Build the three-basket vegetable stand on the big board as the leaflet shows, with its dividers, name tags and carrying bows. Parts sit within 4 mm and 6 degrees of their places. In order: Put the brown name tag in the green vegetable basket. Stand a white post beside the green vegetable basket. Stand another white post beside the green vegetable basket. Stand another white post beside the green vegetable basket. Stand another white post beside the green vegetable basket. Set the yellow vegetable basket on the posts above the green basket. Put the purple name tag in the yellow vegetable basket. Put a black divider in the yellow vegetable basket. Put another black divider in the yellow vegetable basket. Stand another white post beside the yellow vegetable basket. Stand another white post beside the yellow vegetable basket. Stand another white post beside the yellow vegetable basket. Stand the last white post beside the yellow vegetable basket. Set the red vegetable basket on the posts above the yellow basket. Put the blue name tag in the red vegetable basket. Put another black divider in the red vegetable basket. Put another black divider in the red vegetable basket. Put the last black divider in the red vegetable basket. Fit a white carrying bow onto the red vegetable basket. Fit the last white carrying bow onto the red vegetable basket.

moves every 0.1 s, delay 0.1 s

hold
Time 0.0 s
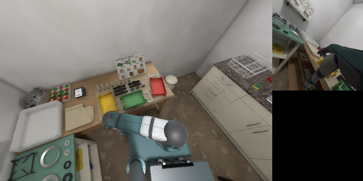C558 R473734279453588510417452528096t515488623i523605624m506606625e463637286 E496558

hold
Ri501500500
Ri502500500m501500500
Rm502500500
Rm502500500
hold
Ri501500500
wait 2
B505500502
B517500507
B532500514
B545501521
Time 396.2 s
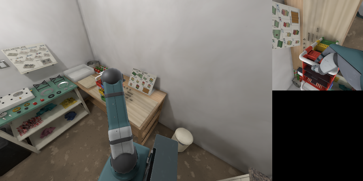C541 R449650450467506594515599499003t515534624i516560626m507544568e474558337 E431541

Rt500495500i500504500
R501498498t500493500i499506500m500500502
R502498496t500495500m500499503
R502498495499500500500m500499503
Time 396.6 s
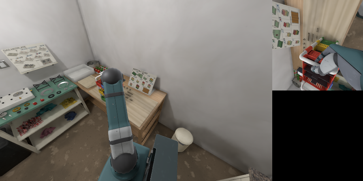C541 R449650450467506594515599499009t515530624i516564626m507543568e474558336 E431541

R502498495498500500500m499500502
R502497494498500500500i500500499m499500502
R502496494497500500500m500500502
R502494494497500500500m500500502
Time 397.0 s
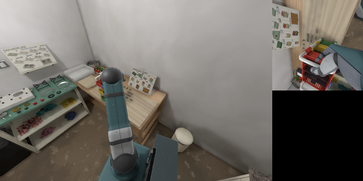C541 R450648447467509594515599496012t515527624i515566625m506543572e474556334 E431541

R502492494497500499500m500501502
R502489494
R502486494498500500500
R502483495
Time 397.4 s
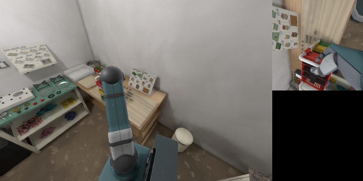C541 R451645445467512594516598493013t515527624i515567625m506543574e475553331 E431541

R502483495
R502489497
R501496499500500500500
hold
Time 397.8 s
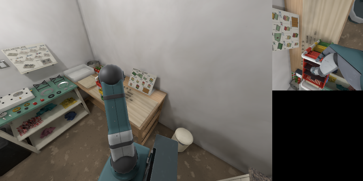C541 R452639443468513594516598492013t515527624i515567625m506544574e476550327 E431541

hold
hold
R502496489t500493500i500506500
R504491477501500500500t500481500i500518500
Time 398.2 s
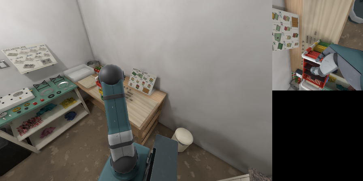C541 R452639441468513594516598492015t515526624i515568625m506544574e477549325 E431541

R506486464501499500500t500471500i500529500
R507483456502499500500t500470499i500529499
R508482452
R508482452501499500500t500488498i500510498
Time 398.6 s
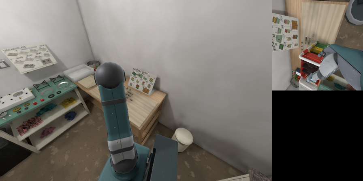C541 R455632423467511594516599494065t515493624i515601625m506544574e480540310 E431541

R508483453501499499500
R508483455501499499500
R506486463501499500500
R504490473
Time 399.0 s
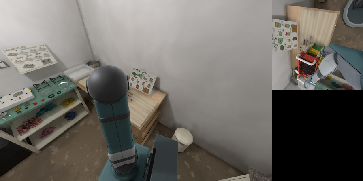C541 R459625406466510593516599496072t515488623i515605623m506544574e483535295 E431541

R502495486
hold
hold
hold
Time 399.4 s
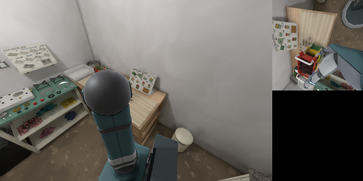C541 R459623401465509593516599496072t515488623i515605623m506544574e485533286 E431541

hold
hold
hold
R500500500
